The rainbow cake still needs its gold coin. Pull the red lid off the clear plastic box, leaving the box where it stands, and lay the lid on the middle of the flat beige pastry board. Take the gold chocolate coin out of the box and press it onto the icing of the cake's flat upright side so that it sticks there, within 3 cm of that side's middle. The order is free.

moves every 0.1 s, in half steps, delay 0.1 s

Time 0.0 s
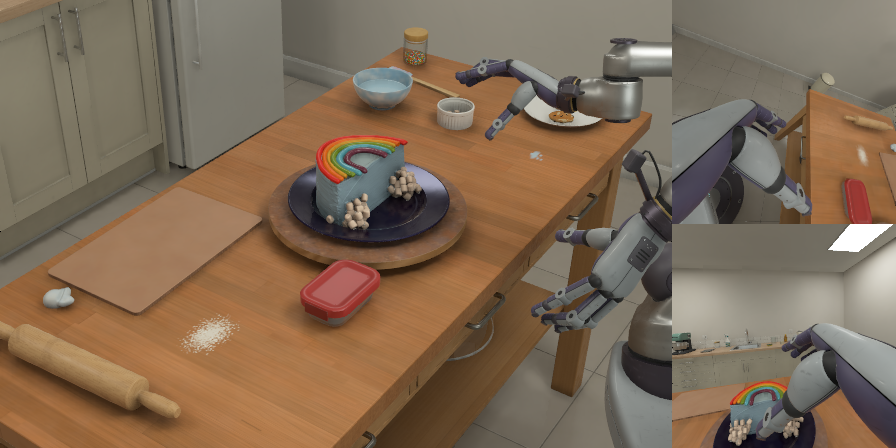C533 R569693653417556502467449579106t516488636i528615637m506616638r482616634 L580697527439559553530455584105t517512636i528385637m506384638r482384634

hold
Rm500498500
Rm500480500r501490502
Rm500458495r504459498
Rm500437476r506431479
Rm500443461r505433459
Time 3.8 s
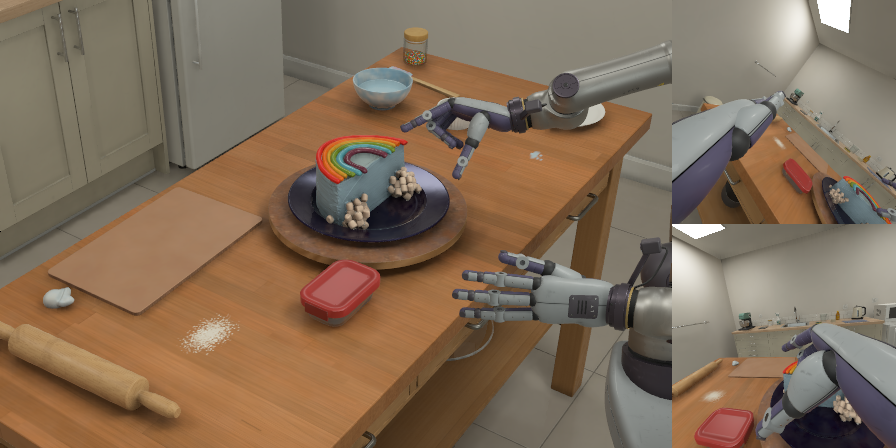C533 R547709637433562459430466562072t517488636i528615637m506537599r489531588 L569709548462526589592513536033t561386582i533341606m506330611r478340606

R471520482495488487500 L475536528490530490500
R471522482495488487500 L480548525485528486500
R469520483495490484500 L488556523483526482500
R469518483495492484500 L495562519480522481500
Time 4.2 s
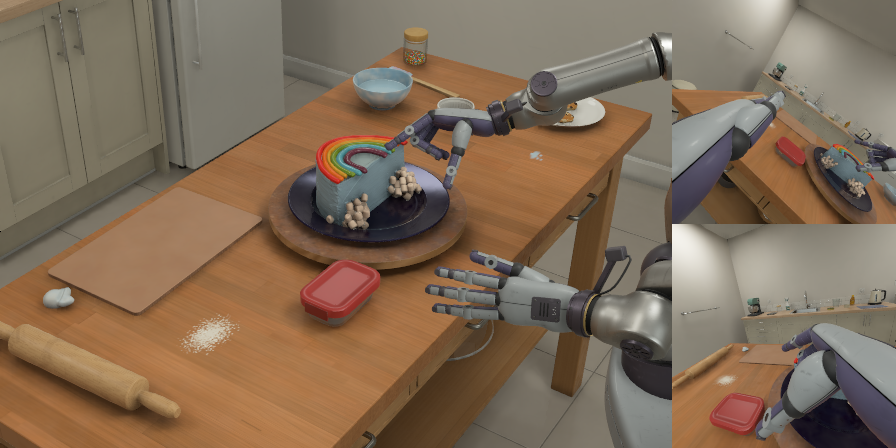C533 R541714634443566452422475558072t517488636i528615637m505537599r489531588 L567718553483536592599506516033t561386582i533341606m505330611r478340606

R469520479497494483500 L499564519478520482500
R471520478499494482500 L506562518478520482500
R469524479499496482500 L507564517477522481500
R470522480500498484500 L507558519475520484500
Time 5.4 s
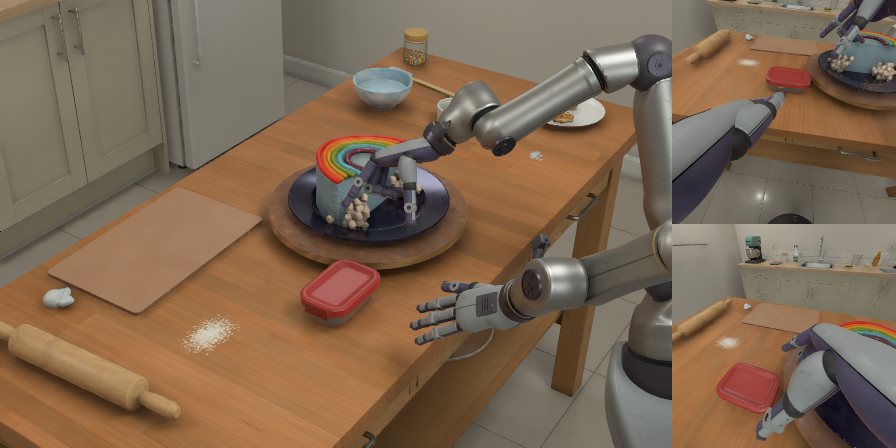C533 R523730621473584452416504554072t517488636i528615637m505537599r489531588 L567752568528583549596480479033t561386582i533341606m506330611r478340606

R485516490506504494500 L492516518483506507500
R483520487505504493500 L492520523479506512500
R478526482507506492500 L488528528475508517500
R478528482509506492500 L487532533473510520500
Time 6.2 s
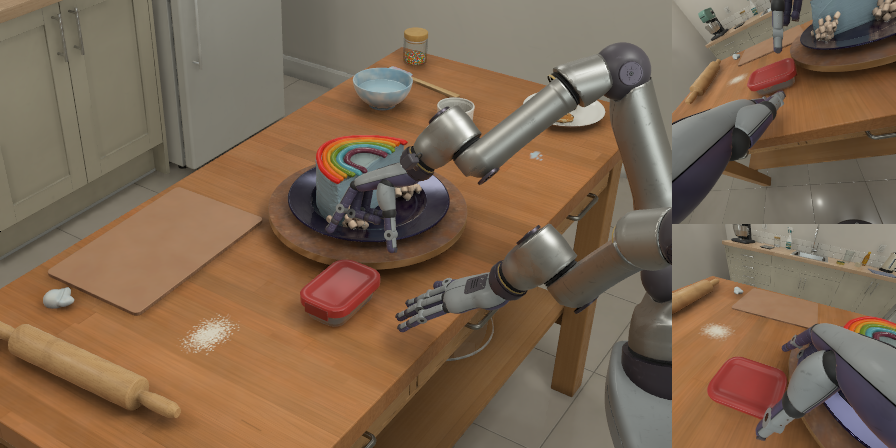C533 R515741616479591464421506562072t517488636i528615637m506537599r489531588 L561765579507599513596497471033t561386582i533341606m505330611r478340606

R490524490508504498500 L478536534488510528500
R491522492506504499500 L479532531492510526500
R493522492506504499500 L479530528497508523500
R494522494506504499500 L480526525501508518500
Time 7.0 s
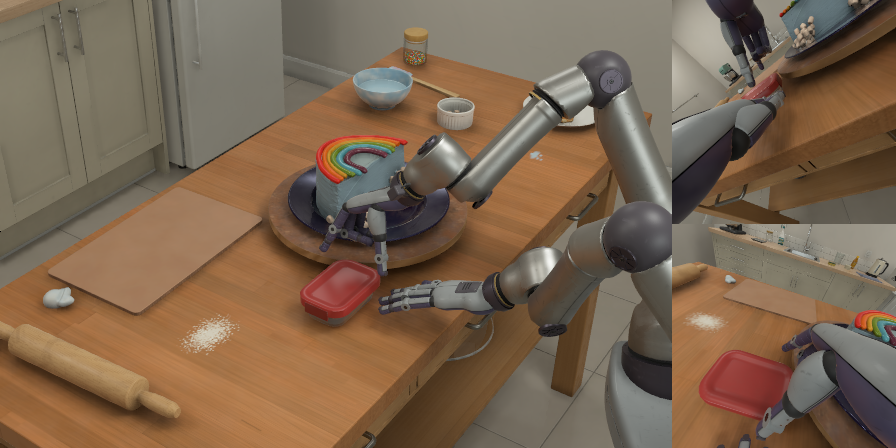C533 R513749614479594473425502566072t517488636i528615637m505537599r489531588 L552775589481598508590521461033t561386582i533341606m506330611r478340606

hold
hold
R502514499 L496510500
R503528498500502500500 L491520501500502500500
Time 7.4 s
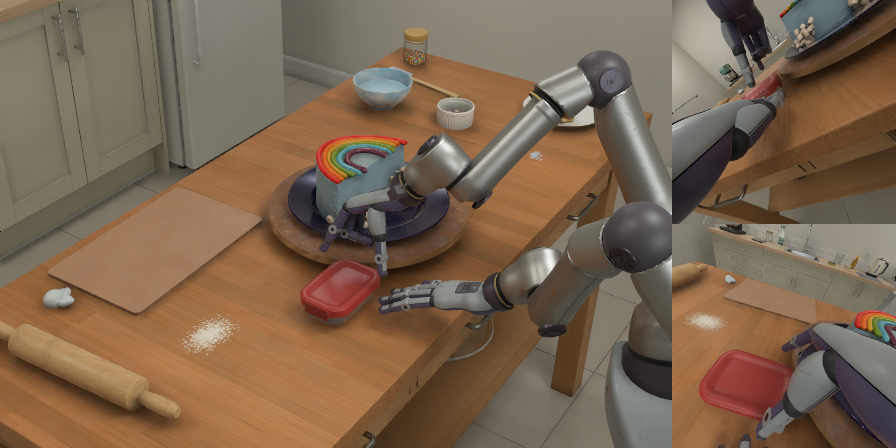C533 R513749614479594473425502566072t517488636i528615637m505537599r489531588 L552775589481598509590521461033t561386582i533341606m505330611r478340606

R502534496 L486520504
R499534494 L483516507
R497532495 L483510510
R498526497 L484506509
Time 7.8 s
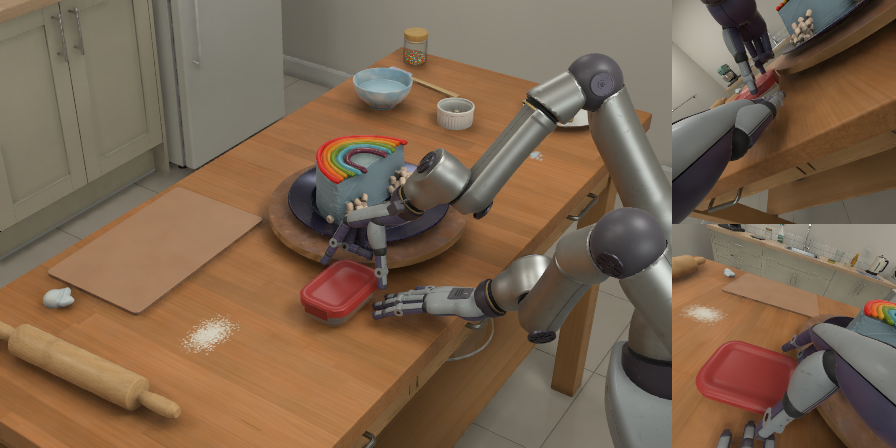C533 R513757613479594473425502566072t517488636i528615637m506537599r489531588 L548780590481598509589521460033t561386582i533341606m506330611r478340606

L491502508
hold
R502500499i500499500
hold
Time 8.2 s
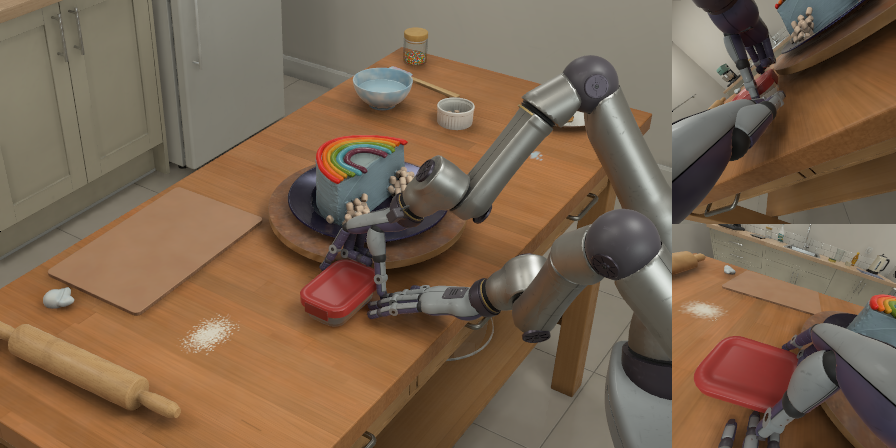C533 R513759612479594473425502566072t517488636i528615637m505537599r489531588 L547780591481598509589521460033t561386582i533341606m505330611r478340606

R500500500
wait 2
Rt500505501i499492501
hold
Rt500505501i499493501
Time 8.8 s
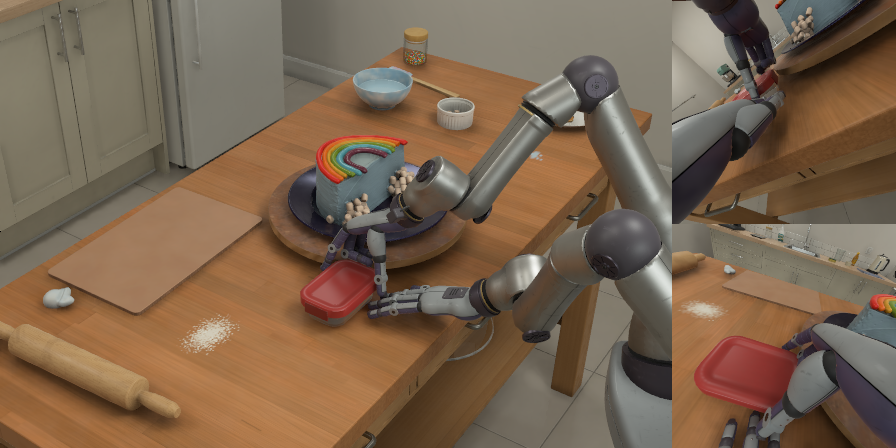C533 R513759612479594473425502566066t517491636i528610638m505537599r489531588 L547780591481598509589521460033t561386582i533341606m506330611r478340606

Ri500498501
Rt500508502i500494501m500499498r500499498
Rt500514503i499487502m500498495r500498495
Rt500517503i499484502m500498495
Ri499485502m500498495r500499495
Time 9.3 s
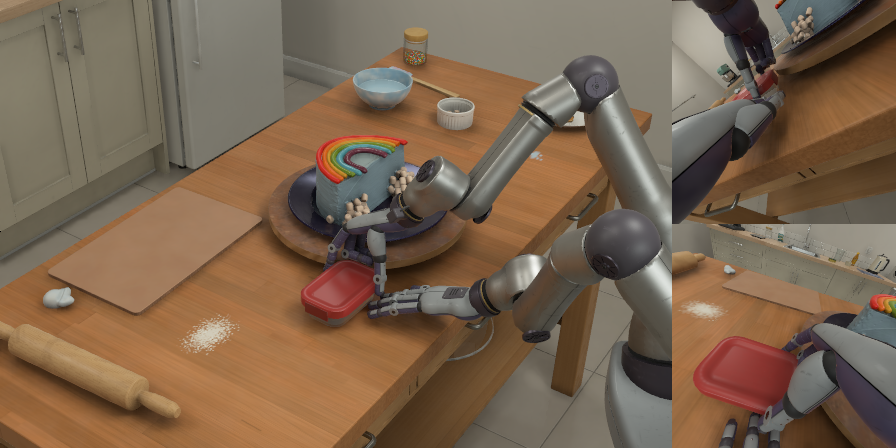C533 R513759612479594473425502566061t516493637i528607639m506535595r489529584 L547780591481598509589521460033t561386582i533341606m506330611r478340606

Rm500498495r500499495
Rm500498495r500499495
Rm500498495r500499495 L498500501
Rm500499495r500499495 L497500502
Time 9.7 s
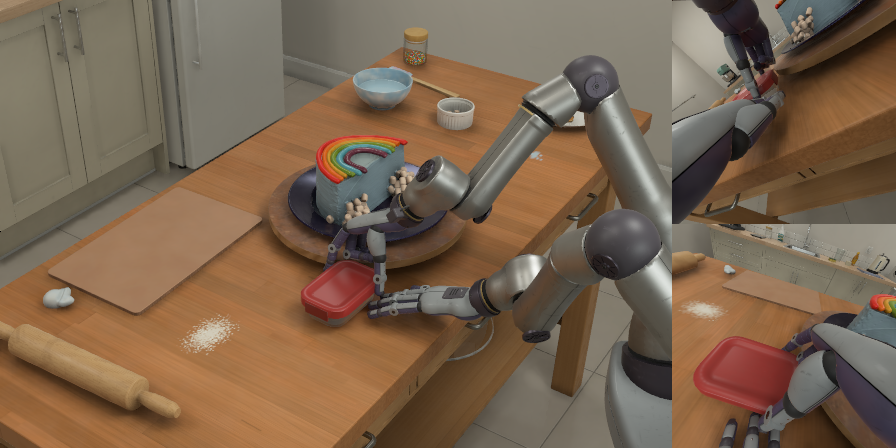C533 R513759612479594473425502566059t516494637i528607639m505533589r489528579 L547780591481598509589521460033t561386582i533341606m506330611r478340606

Rm500499495r500499495 L497500502
Rm500499495r500500495 L495500503
Rm500499495r500500496 L495500503
hold
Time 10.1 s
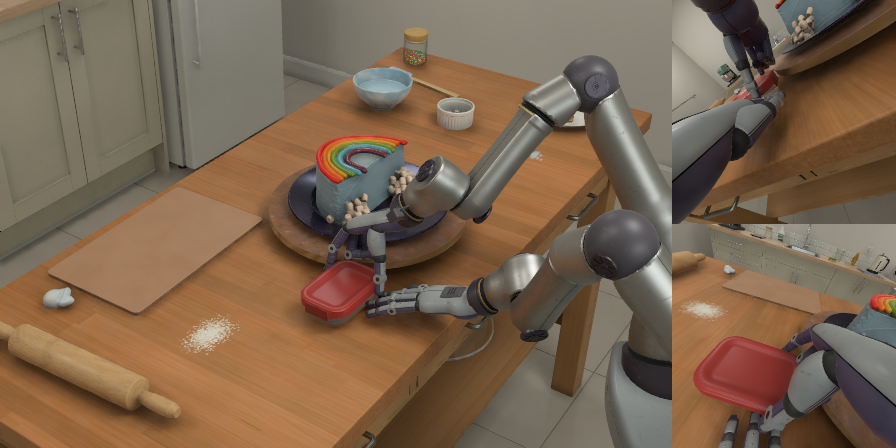C533 R513759612479594473425502566059t516494637i528607639m506531582r489527572 L546780592481598509589521460033t561386582i533341606m506330611r478340606

Rt501515502m500501497r500500498
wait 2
L496500505
L491500508
R500498500 L492500507
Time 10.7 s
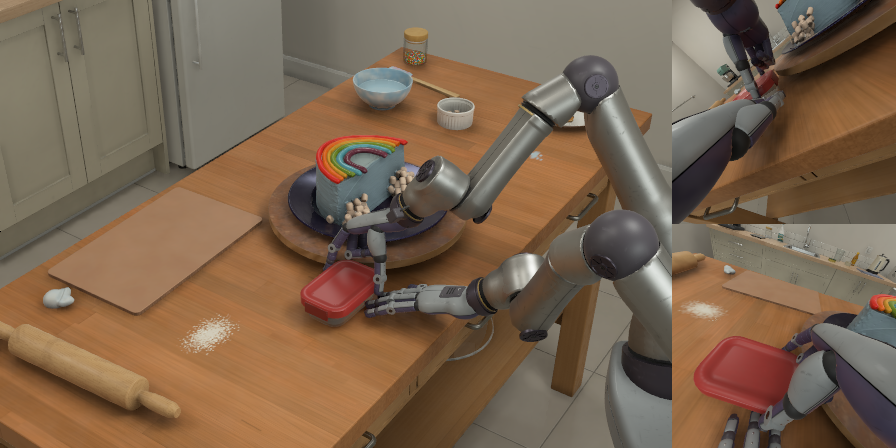C533 R513759613479594473425502567058t516495637i528607638m505532579r489527570 L546780592481598509589521460033t561386582i533341606m505331612r478340606

R501496497 L495500503m500498498
R501492497 Lm500497497
R501492497 Lm500497496
R501492497
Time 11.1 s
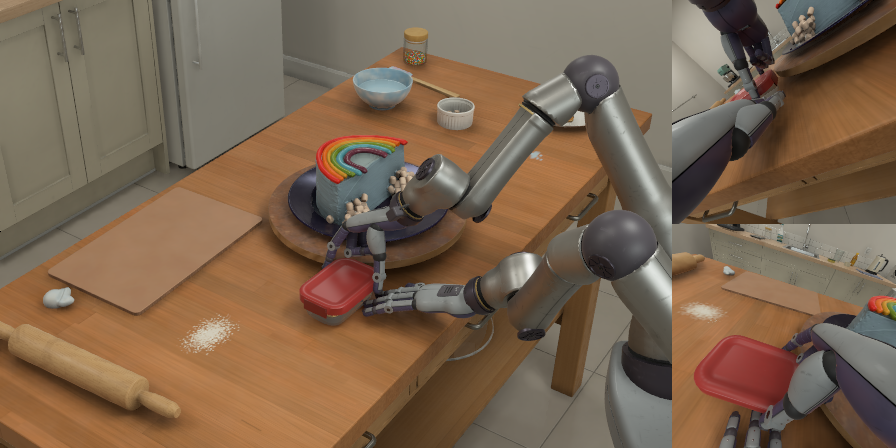C533 R512758613479594473425502567058t516496637i528608638m505532579r489527570 L545780593481598509589521460033t561386582i533341606m506331613r478340606

R502490499
R502490499 L503498498m500497496
R500488500 L508498493m500496494
R500484500 L515498489m500498497
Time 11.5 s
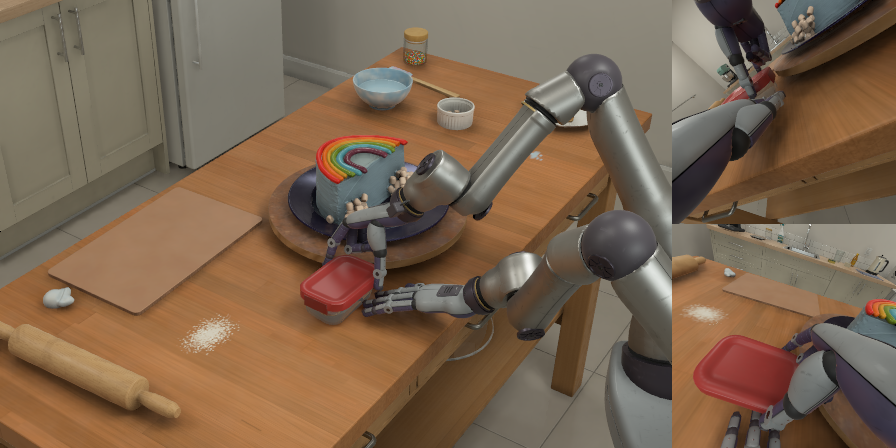C533 R513756612479594473425502566058t516496637i528608638m505532579r489527570 L545780593481598509589521460034t561386582i533341606m506329610r478340606

R500482500t502512502m500500499 L518498487m500498497
R500478500 L520496486m500502502
R500474500 L519492485m500502503
R500472500 L521490484
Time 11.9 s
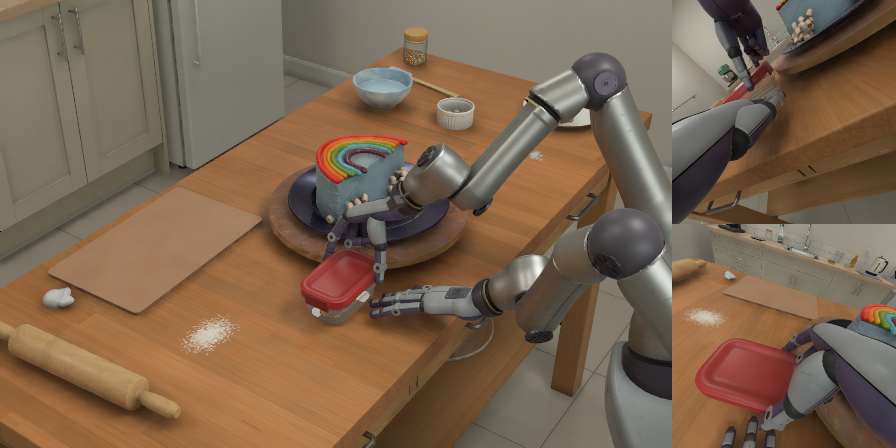C533 R513752612479594473425502566058t516495637i528607639m505532578r489527570 L549779590481598509589521460034t561386582i533341606m506328609r478340606

R498472501 L522490485
R498472501 L520490486
R500478500 L516494488
R500486500 L510496494
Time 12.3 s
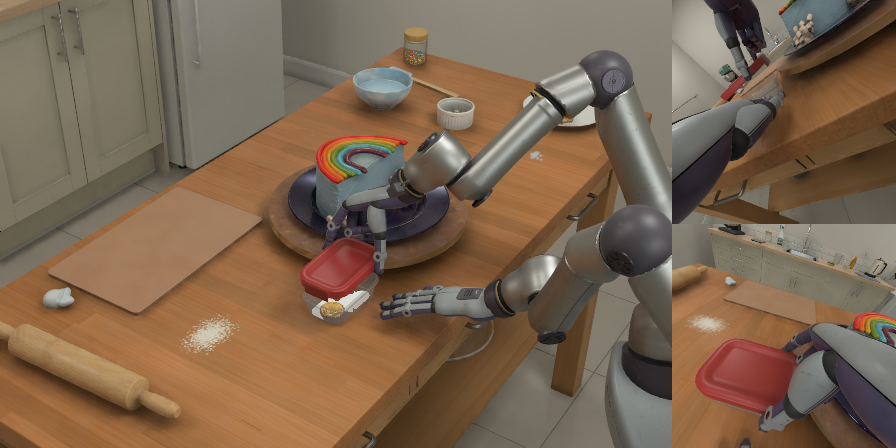C533 R513746613479594473425503566058t516495637i528607639m505532578r489527570 L553777587481598509589521460034t561386582i533341606m505329610r478340606

L503498498
hold
hold
R484490509498506504500 L491492484500496500500
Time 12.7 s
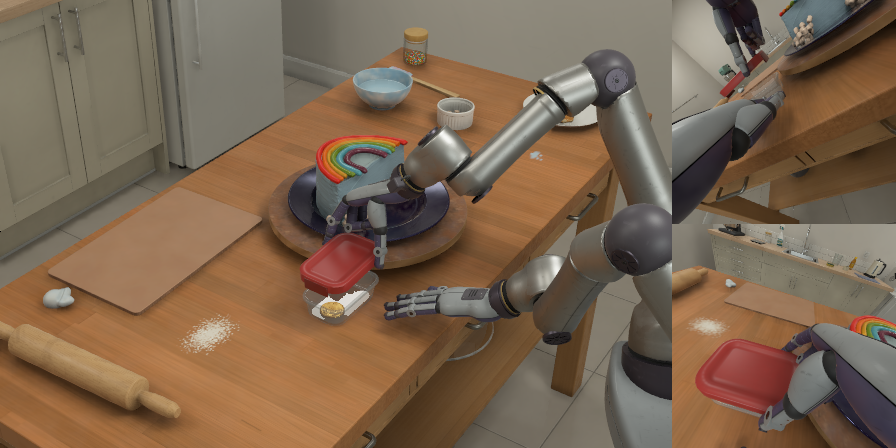C533 R513745613479594473425503566058t516495637i528607639m505532578r489527570 L554776586481598509589521460034t561386582i533341606m506329610r478340606

R465478520493514508500 L483482466503492501500
R448476530491518512500 L477474451505490501500
R434480538489520513500 L475468445505488501500
R424488544489524513500 L475462436504486502500
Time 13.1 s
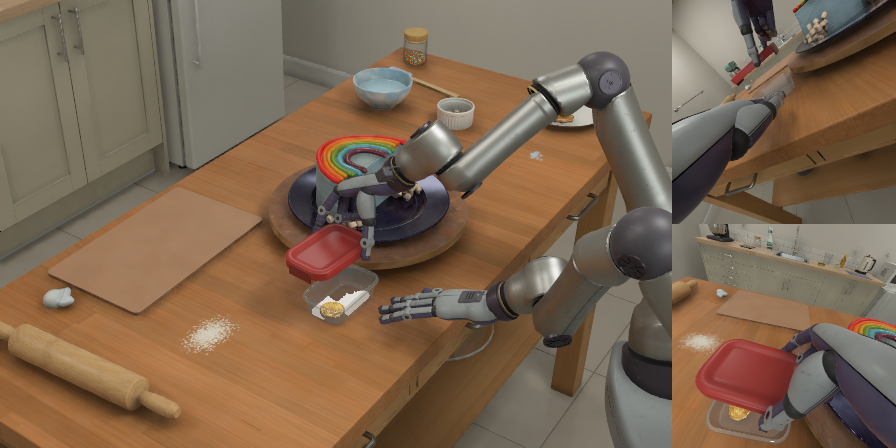C533 R504740618470591471432502574058t516495637i528607639m506532578r489527570 L550772578480597510591523466034t561386582i533341606m506329610r478340606

R419490547489526513500 L477458428505484504500
R417496548487526514500 L479456427506484506500
R415500549488524516500 L481456428505486504500
R413504550489524518500 L483456427505486504500
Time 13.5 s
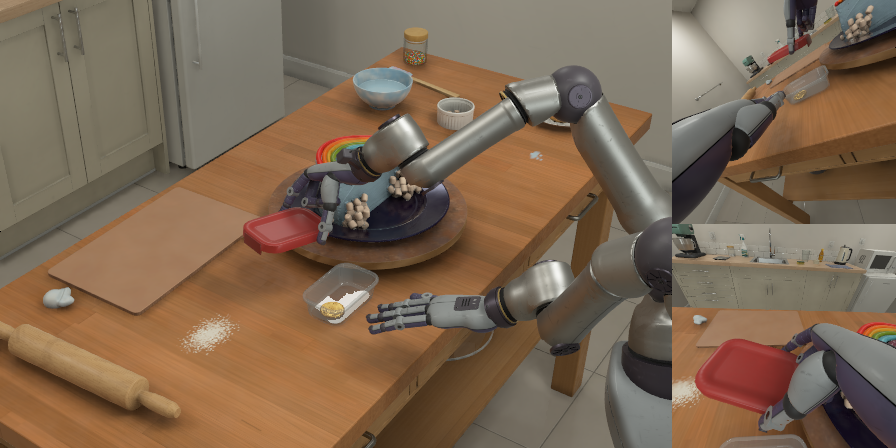C533 R485739628456584469447503585058t516495637i528607639m506532578r489527570 L545762563475596512594527478034t561386582i533341606m505329610r478340606

R413508550489524518500 L486458427506484506500
R413512550489524518500 L487460434506484506500
R414514547490524519500 L488464440505486504500
R415520549490524522500 L492468447503488505500
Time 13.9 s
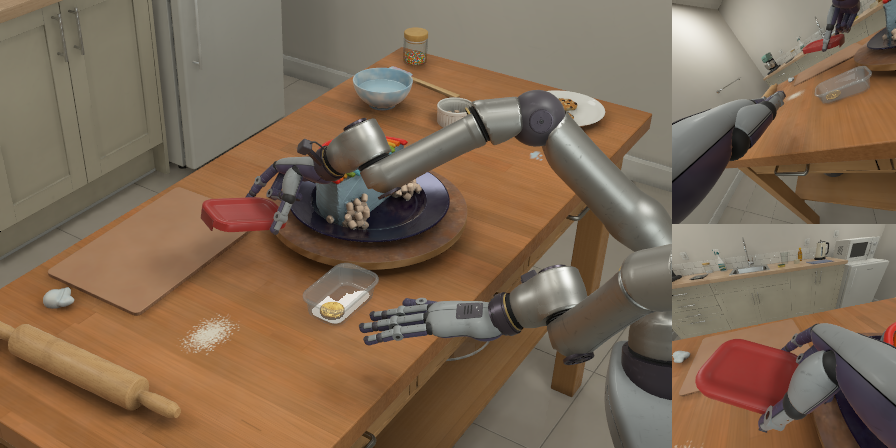C533 R466740639441576471462505592058t516495637i528607639m505532578r489527570 L541753548470594513594532490034t561386582i533341606m505329610r478340606

R415526549490524522500 L495472455503490505500
R419532544490522522500 L494476462502492503500
R427536537492520523500 L495482471502494503500
R439538535496518521500 L497490483
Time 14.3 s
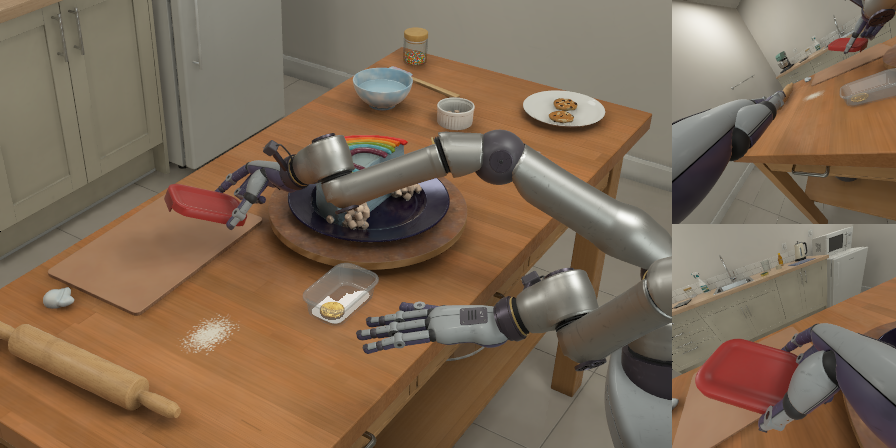C533 R449746649426563476476508597058t516495637i528607639m506532578r489527570 L540747538466593513594535497034t561386582i533341606m505329610r478340606

R450542526498516520500 L499498494500498500500
R466542517499512514500
R480540509501506509500
R490536506502504503500
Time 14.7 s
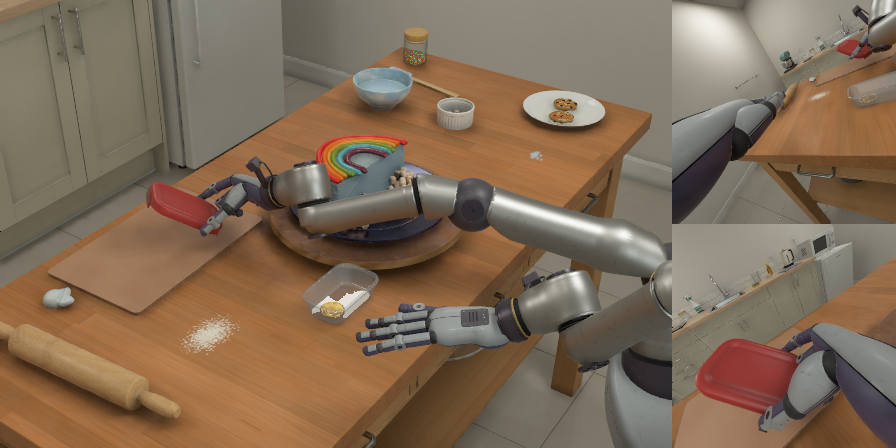C533 R440753654418555483484508598058t516495637i528607639m505532578r489527570 L539747537465593513594535498034t561386582i533341606m506329610r478340606

R495534503500502500500
R496530498499500498500
R500524500
R500526500501502497500
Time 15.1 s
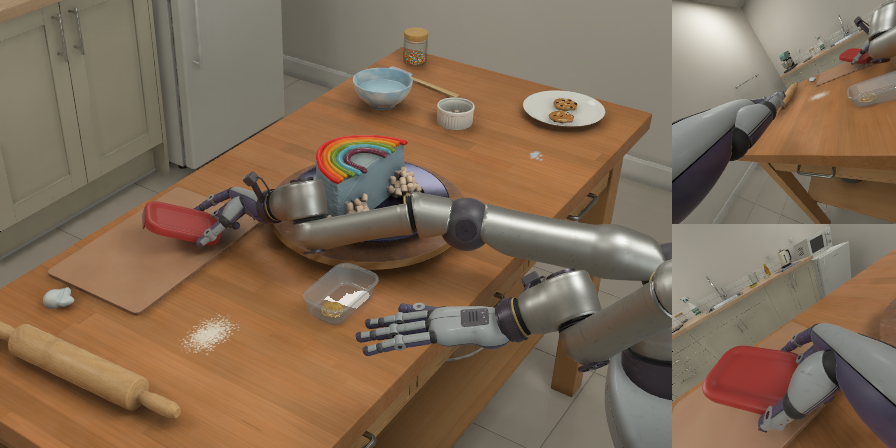C533 R438760655417554484485507599058t517494637i528607639m505532578r489527570 L539747537465593513594535498034t561386582i533341606m506329610r478340606

R500532500
hold
R499532498496500498500t499515502
hold
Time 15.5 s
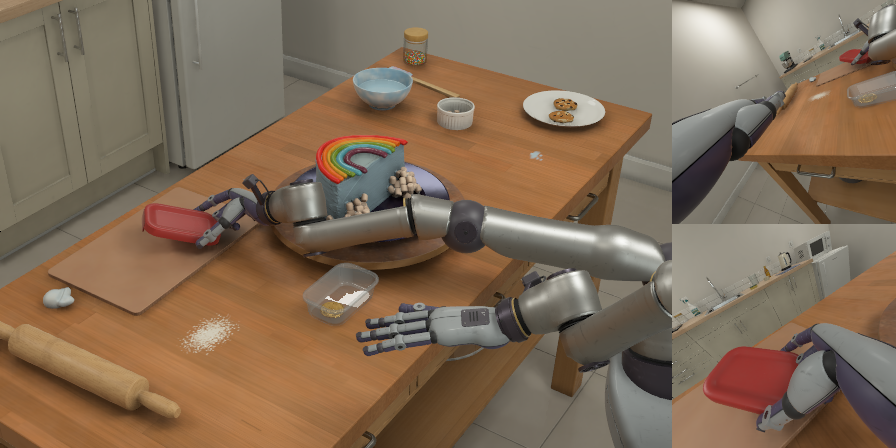C533 R439761655418555485486505599059t519494637i528607639m506532578r489527570 L540747537465593513594535498034t561386582i533341606m505329610r478340606

R499530498
hold
hold
Rt498513502i499486501
Rt498510502i499489501
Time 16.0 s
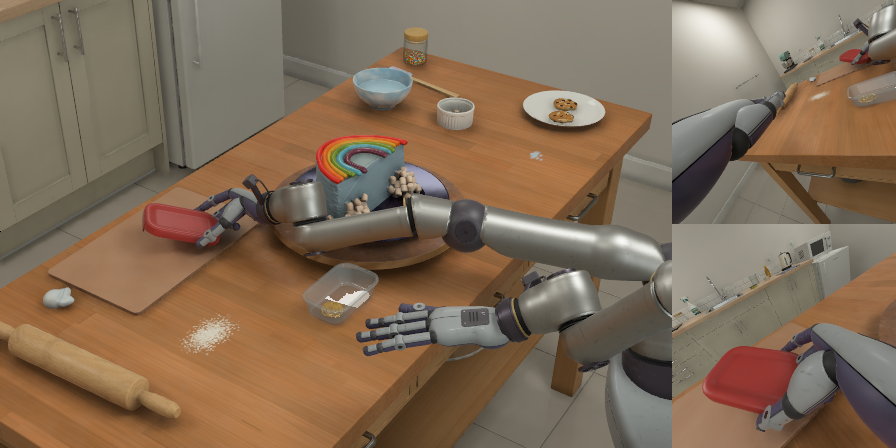C533 R439761655418555485486505599058t519494637i528607639m506532578r489527570 L540747537465593513594535498034t561386582i533341606m505329610r478340606

Rt498508501i500492501
Rt498507501i500493501
Rt498506501i500494501m500500502r500501501
Rt498505501i500495501m500501504
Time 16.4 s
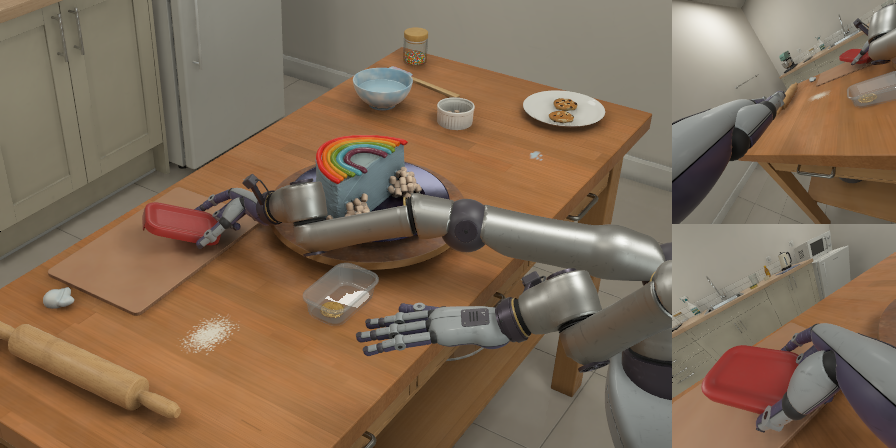C533 R439761655418555485486505599059t519493637i528607638m506531578r489528571 L540747537465593513594535498034t561386582i533341606m506329610r478340606

Rt498504501i500496501m500501506r500501503
Rt498504501i500497501m500501507r500500505
Rm500502508r500500506
R497528499t498505501i500494501m500502507
R497514499497500499500t498510502i499490502m500501503r500501500
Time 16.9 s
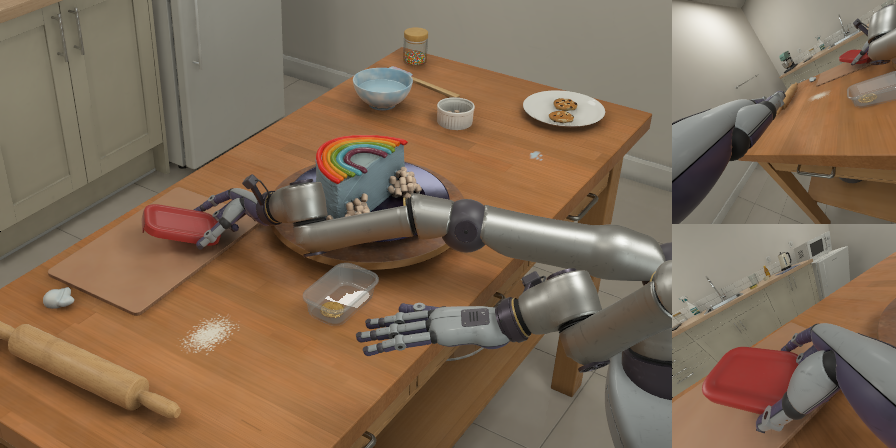C533 R439761655418555486486505599060t519493637i528608638m506531583r489528576 L540747537465593513594535498034t561386582i533341606m505329610r478340606

R500500500500500500500t498512502i499489501m500500499r500500496
R503494501502500499500m500500496r500500495
R507492505501500497500r500499496
R511492507500502493500t500511502m500500496
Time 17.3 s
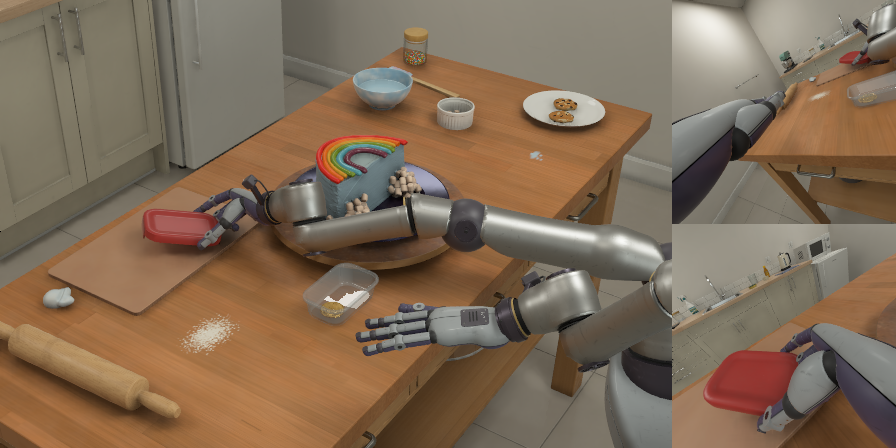C533 R439761655419557486487504599059t517493637i528606638m506532583r489529573 L539747537465593513594535498034t561386582i533341606m506329610r478340606

R517496509502504487500t502511502i499490502m500500497r500500498
R521500504503502485500
R524502505502502483500
R523502500502500483500
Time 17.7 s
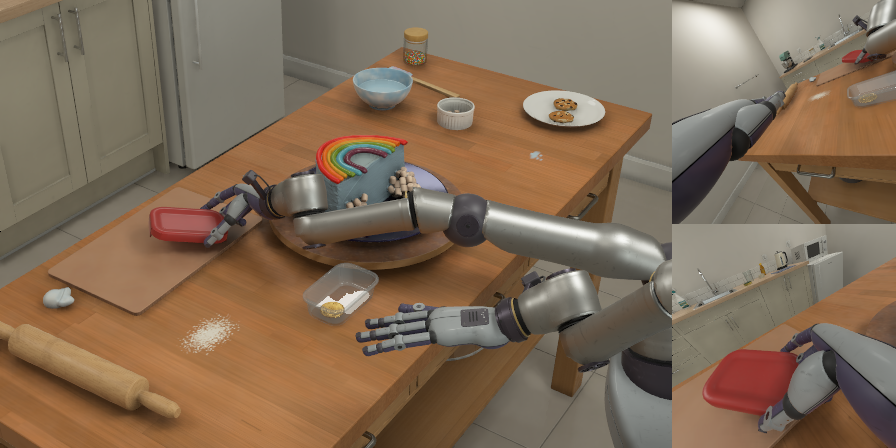C533 R444760657424564489489504599059t517494637i528607639m505532579r489528571 L539747537465593513594535498034t561386582i533341606m505329610r478340606

R520506495500498484500
R515506498499500487500
R510506497
R505504497500500496500t503510502i499489501m500500499
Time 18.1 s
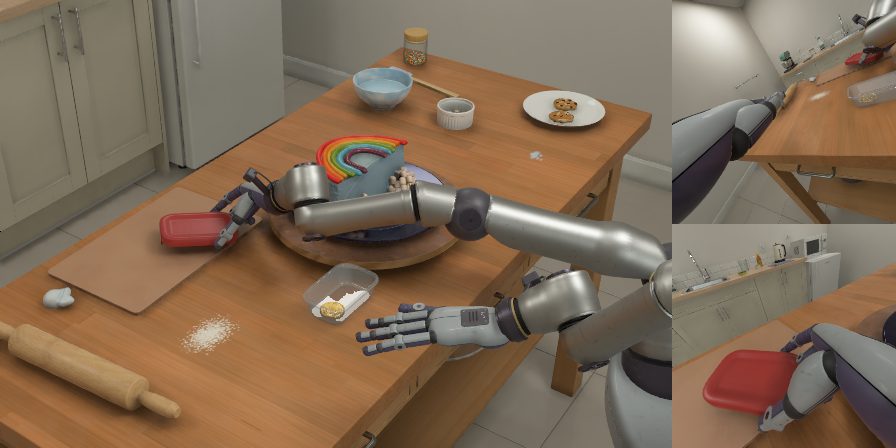C533 R447762656431572488489506599059t517494637i528607639m506532579r489528571 L539747537465593513594535498034t561386582i533341606m505329610r478340606

hold
hold
hold
Rt501508502i499492502
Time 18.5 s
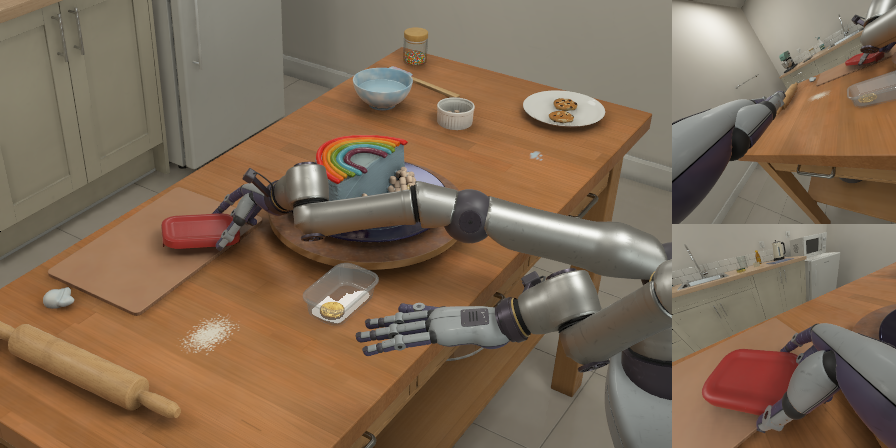C533 R448762656432573488489506599059t519493637i528606638m506532579r489528571 L539747537465593513594535498034t561386582i533341606m505329610r478340606

Rt500503501i500497501
Rt500499500i500501500
hold
Rt500499500i500501500
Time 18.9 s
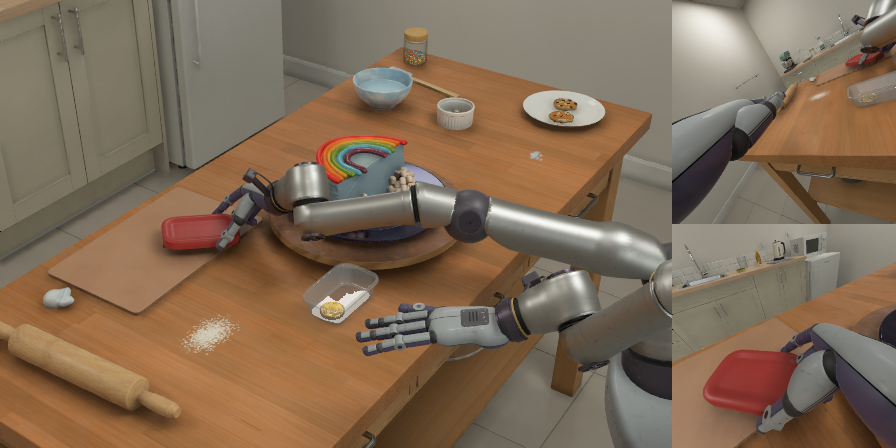C533 R448762656432573488489506599063t518491637i528608638m505532579r489528571 L539747537465593513594535498034t561386582i533341606m506329610r478340606

Rt500499500i500502500
Rt500497499i501505499m500500503r500500503
Rt499497499m500502510r500501509
Rm500502510r500501512
